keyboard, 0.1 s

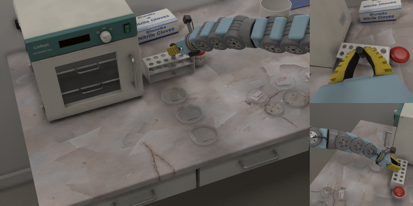R 2 1018 1485, -53 60 59, 74 0 67, 14. Base. Camera 1135, -4 65 76, 100 7 0

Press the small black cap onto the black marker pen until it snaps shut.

> f4 x5
